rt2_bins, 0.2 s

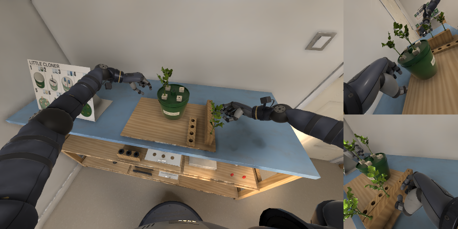R 506 -284 110, -3 76 -64, 100 4 0, 6, tips 17 31 106, 18 63 108, 6 43 74, -10 40 66, -21 39 59. L 696 93 149, 7 -45 -89, -15 88 -45, 22, tips 15 -21 124, 15 -73 125, 6 -43 74, -10 -40 66, -21 -39 59. Camera 129 -7 564, 67 -5 -74, -8 -100 0

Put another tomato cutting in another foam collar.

0 124 152 127 128 128 128 238 128 128 128 128 128 128 128 128 128 128 128 128 128 128 128 128 128 128 128 128 128 198 128 128 128 128 128 128 128 128 128 128 128 128 128 128 128
